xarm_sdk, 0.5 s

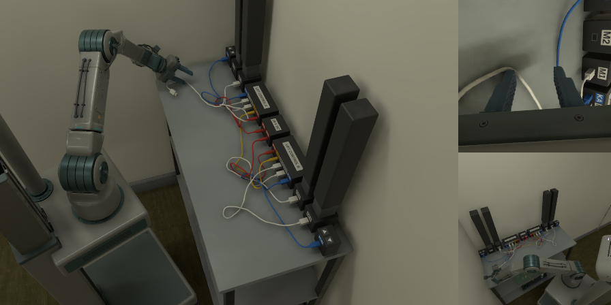R 626 375 38, 70 -25 -67, 61 -27 75, 46. Base. Camera -1 -788 1168, 37 50 -78, 81 -59 0
arm.set_servo_cartesian([625.8, 375.2, 37.7, 131.8, -1.9, 68.4])
arm.set_gripper_position(354)
base.move(0.0, 0.0, 0.0)

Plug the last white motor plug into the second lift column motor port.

arm.set_servo_cartesian([627.6, 374.3, 81.2, 146.7, -2.4, 67.8])
